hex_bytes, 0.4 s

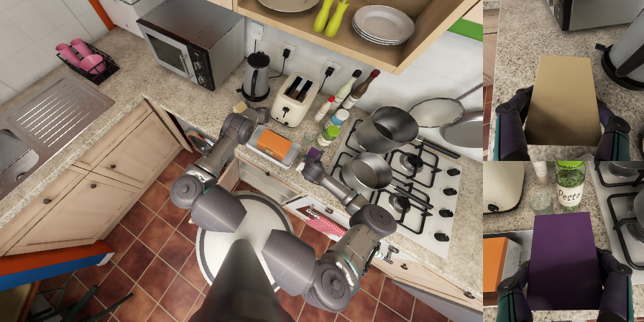R 323 691 277, 36 75 56, 84 0 -55, 55, tips 0 -32 97, 8 34 97, -8 36 99. L 11 687 541, -46 64 61, 81 1 59, 56, tips 0 33 97, 8 -32 97, -8 -36 98. Camera 1719, 0 93 36, 100 0 0

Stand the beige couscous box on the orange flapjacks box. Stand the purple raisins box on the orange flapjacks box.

9C98005FC8018007FF823800800800800800800800800800A767FD5CD7EA7FC8137F880080080080080C8008007EC809
